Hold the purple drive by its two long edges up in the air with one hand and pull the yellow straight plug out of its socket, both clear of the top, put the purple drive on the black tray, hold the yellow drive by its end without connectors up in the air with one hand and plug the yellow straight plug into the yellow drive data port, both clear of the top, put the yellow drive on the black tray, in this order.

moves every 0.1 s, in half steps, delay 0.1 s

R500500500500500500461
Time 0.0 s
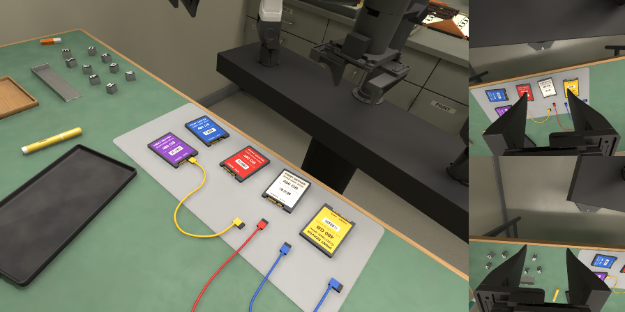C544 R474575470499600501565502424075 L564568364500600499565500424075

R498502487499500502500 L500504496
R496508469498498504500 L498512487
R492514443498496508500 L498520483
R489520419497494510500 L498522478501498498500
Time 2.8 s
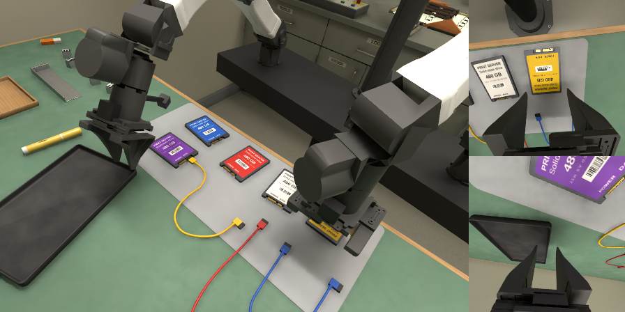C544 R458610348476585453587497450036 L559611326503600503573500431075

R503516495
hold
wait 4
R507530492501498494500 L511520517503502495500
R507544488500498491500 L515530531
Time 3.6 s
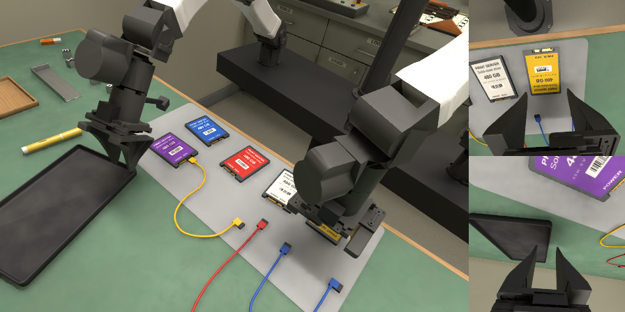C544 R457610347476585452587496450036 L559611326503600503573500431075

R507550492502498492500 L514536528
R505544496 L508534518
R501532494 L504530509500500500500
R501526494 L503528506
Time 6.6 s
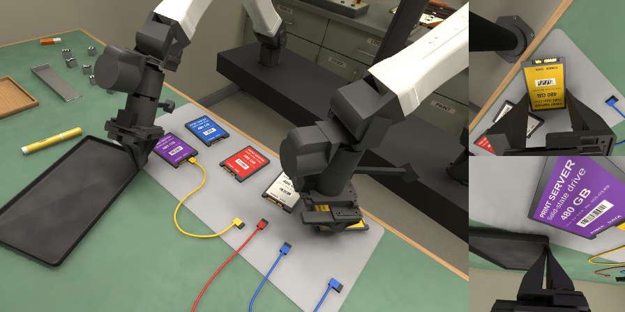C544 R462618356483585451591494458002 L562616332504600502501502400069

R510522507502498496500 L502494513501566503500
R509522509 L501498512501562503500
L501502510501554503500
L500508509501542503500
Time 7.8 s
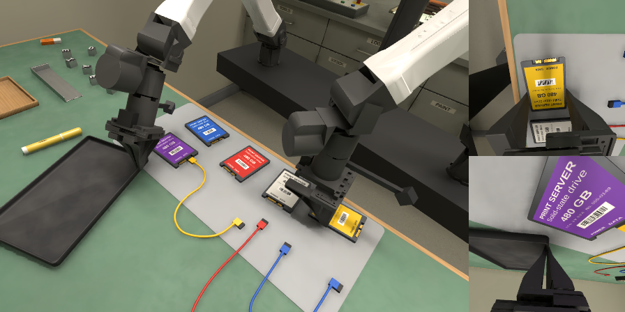C544 R462619356483585450591494458002 L563619335504600501439503421069

hold
R509524509504498497522 L504526505503502499510
hold
hold
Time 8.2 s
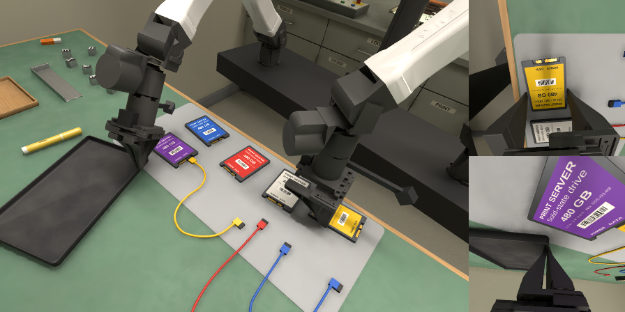C544 R462619355482585450591494458002 L563619335504600500439502421075

R509524509
hold
hold
hold
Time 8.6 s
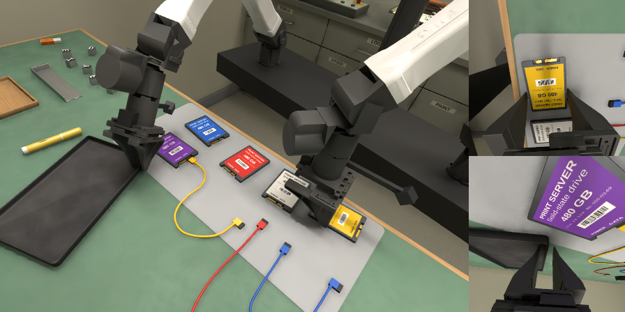C544 R462619355482585450591494458024 L563619335504600500439503421075

hold
R509518509 L502518505
R507512508 L500506504
R506502510504498497540 L499484502
R507494508504496497540 L496458500502500501500
R506482510505492498540 L486436501503492504460
R501472512506490501500 L477424506507480508460
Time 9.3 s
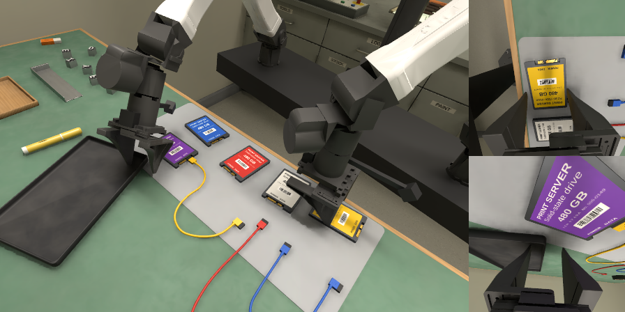C544 R463618356485585450591493460066 L564616335507600501440505420075

R498464512506484501500 L469430506511466508462
R500458513505476503500 L468446505517452507500
R501458514505468503500 L463462505522442505500
R505462516504462502500 L461476509524436502500
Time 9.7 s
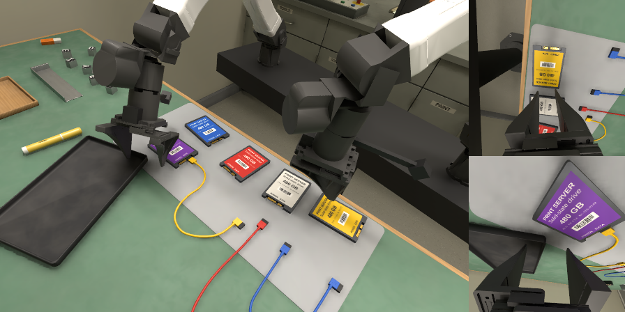C544 R465616360492589454596495472075 L559604336501599510461510409030

R506466519503458499500 L461484509527436496500
R509472521503456499500 L460486506528436495500
R511474522501454498500 L457484504531436494500
R513476523500454496500 L457480504532436492500
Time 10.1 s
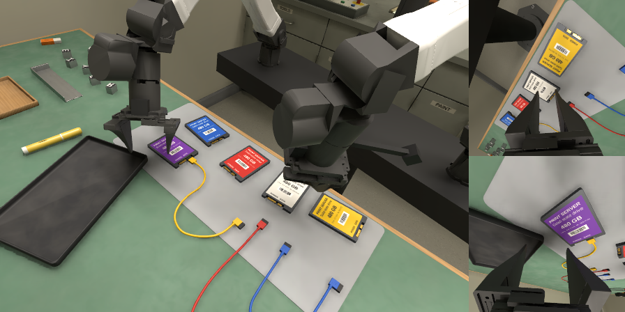C544 R467613364506591458600494500075 L551600338494596527503527404030

R512476525497454494500 L455478503533438490500
R512478525494454494500 L453478502531438489500
R514484525492454493500 L453476499534440487500
R514480525490456493500 L454476498535440485500
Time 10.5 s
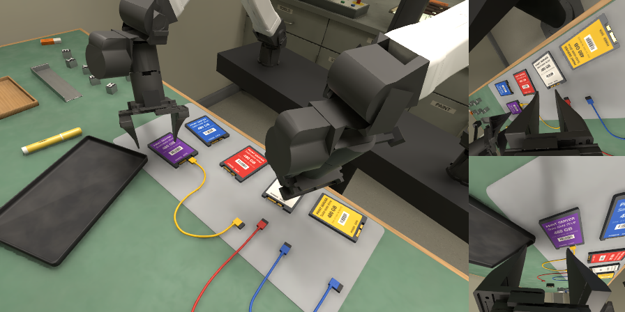C544 R470611370523590462594489531075 L542595339485590542543544421030

R513478523486458492500 L453474495538442484500
R513480523484460491500 L451474494539442482500
R511484522483466493500 L449472493540444481500
R510490519485472494500 L449474493541446479500
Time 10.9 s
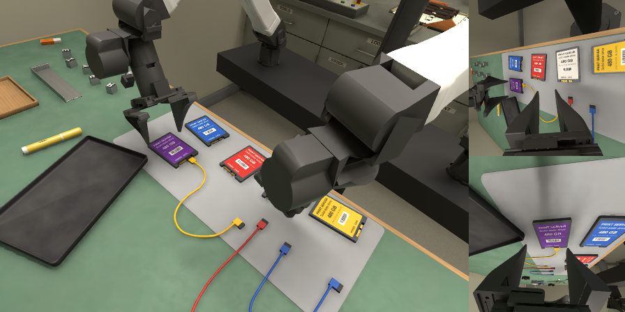C544 R473610375539585465581487557075 L533589338475580555573553457030

R509496514489480494500 L448474490544448478500
R509500509491486495500 L450474487546450477500
R507508508493490496500 L450474482547450475500
R503514506495494497500 L450474482548452474500
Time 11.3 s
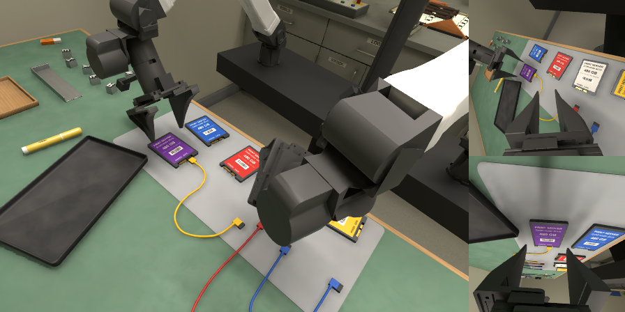C544 R475610377546582465572489568075 L523583337464566566588547501030

R501510503 L450476482547456475500
L454476480546460477500
L461480479543468480500
L471488482535476482500
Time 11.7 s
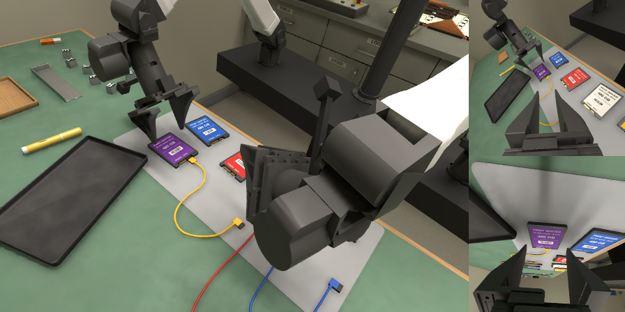C544 R475611378546581465571490570075 L514577334454552572589526538030

L483498486525484488500
L490502490
hold
hold
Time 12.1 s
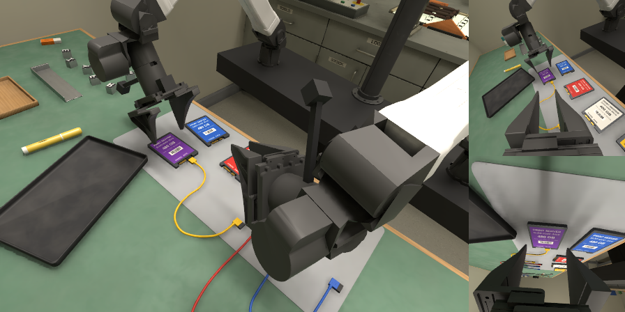C544 R475611378546581465571490570075 L511575332451545574586515548030

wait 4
R511518492497496496500
R517532484498494495500
R516540488
R511536492500498496500
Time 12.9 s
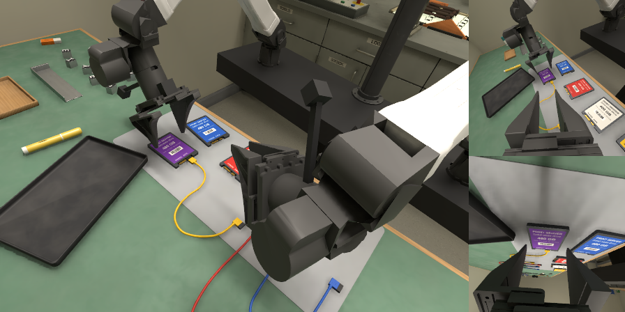C544 R477614376548580465570489571075 L511575332451545574586515548030

R509530496
R509528500
R508528502
R509528500
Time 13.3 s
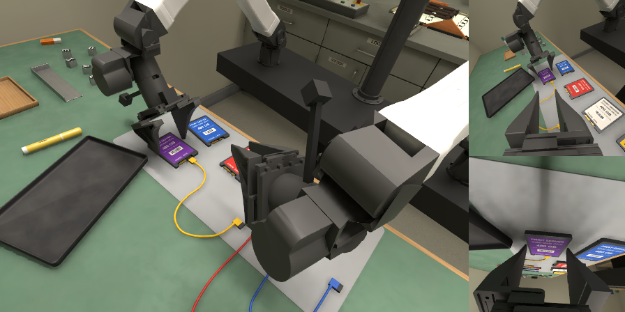C544 R477618376549580465569489571075 L511575332451545574586515548030

hold
R506522501
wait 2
R507522499502498496460
R506522501502498496460
R506522501502500496460
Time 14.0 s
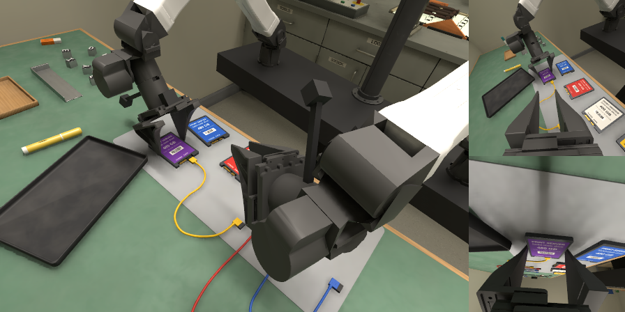C544 R477619376549580465569489571069 L511575332451545574586515548030

R507522499502500496490
R506514501502498496490
R504502500501498498490
R507482495500502500500 L496510503
R509456487498508504500 L491514513
R516430475493514508500 L486520522502500496500
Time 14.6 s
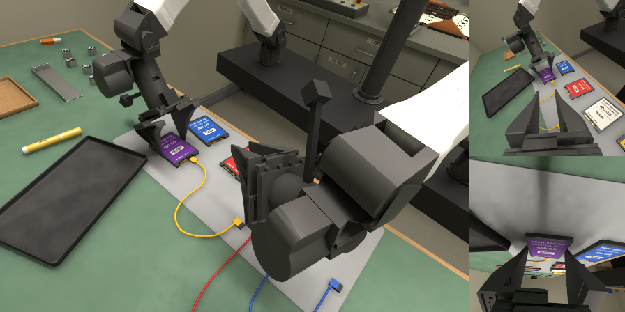C544 R478618376549580465569488571069 L510575333451545574586515548030

R524410460485524515500 L481522535
R535404448480532516500 L477526542
R543406446475536512500 L479532543
R543424453476532507500 L481526535
